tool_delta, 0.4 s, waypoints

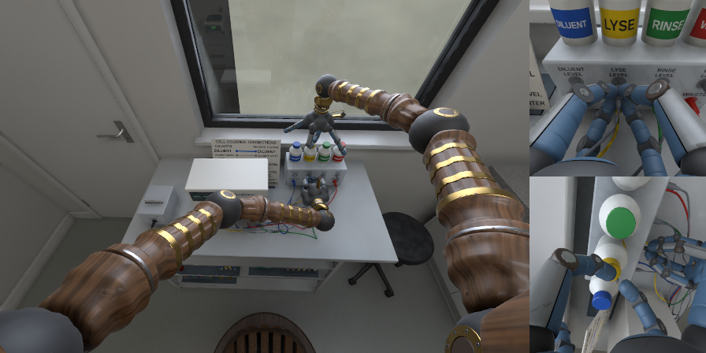R 227 676 758, -1 100 -1, -53 -1 -85, 13, tips 0 -16 163, 145 0 158, 0 17 163, -146 0 158. L 224 829 658, -1 32 95, 70 -67 23, 7, tips 0 15 179, 13 0 179, 0 -12 179, -14 1 178. Base. Head 0 50. Camera 1753, 0 77 64, 100 0 0

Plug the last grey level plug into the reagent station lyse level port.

R500500500500500500501t500500500i499500500m500500500r501500501 L500500503500500500493t500493496i488500494m500512494r510499495 B500500500
